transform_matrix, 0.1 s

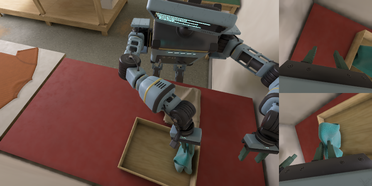R 702 19 181, 42 30 -86, -21 -89 -41, 13. L 708 276 173, 42 0 -91, -1 -100 0, 57. Base. Camera 838 -174 833, -52 -5 -85, -10 100 0
right matrix: 0.885 -0.208 0.416 0.702 -0.350 -0.887 0.302 0.019 0.306 -0.412 -0.858 0.181; gripper: 0.013
left matrix: 0.909 -0.009 0.417 0.708 -0.010 -1.000 0.000 0.276 0.417 -0.004 -0.909 0.173; gripper: 0.057
base: 0.000 0.000 0.000

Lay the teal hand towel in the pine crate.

right matrix: 0.891 -0.204 0.404 0.699 -0.340 -0.891 0.300 0.010 0.299 -0.405 -0.864 0.164; gripper: 0.007
left matrix: 0.909 -0.009 0.417 0.708 -0.010 -1.000 0.000 0.277 0.417 -0.004 -0.909 0.172
